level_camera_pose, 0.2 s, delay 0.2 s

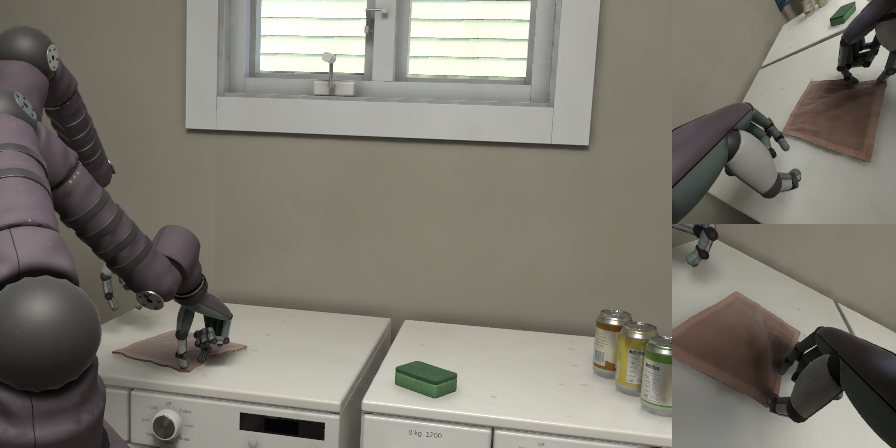R -246 451 1369, -12 99 7, 50 0 86, 16, tips 15 19 139, 15 65 140, 6 35 80, -9 32 70, -23 32 63. L -411 392 1532, 3 100 -5, -93 0 -37, 16, tips 15 -19 139, 15 -65 140, 7 -35 80, -9 -32 70, -22 -32 63. Camera 467, 1 14 99, 100 -4 0
R439613592488599507550500586016t500500500i500500500m500500500r500500500l500500500 L397598633503600495407500463016t500500500i500500500m500500500r500500500l500500500

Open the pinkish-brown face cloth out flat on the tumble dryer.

R438608592488599506542500591014l500500499 L404601619505600493416500445016t500499500i500501500m500500499
